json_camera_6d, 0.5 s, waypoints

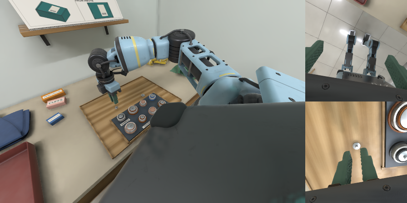R -198 -6 527, -1 71 71, 76 46 -46, 17. L -240 140 25, 0 70 71, 51 -61 61, 110. Base. Head -60 45. Camera 436, 0 -70 -71
{"right": {"position": [-0.198, -0.006, 0.527], "rotation": [0.649, -0.535, 0.540, 0.760, 0.462, -0.456], "gripper": 0.017}, "left": {"position": [-0.240, 0.140, 0.025], "rotation": [-0.862, -0.361, 0.357, 0.507, -0.612, 0.606], "gripper": 0.110}, "base": [0.000, 0.000, 0.000], "head": [-1.039, 0.790]}

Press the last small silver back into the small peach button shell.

{"right": {"position": [-0.198, 0.006, 0.539], "rotation": [0.647, -0.535, 0.543, 0.762, 0.465, -0.451], "gripper": 0.017}, "left": {"position": [-0.240, 0.139, 0.026], "rotation": [-0.862, -0.361, 0.356, 0.507, -0.612, 0.607], "gripper": 0.110}, "base": [0.000, 0.000, 0.000], "head": [-1.039, 0.788]}
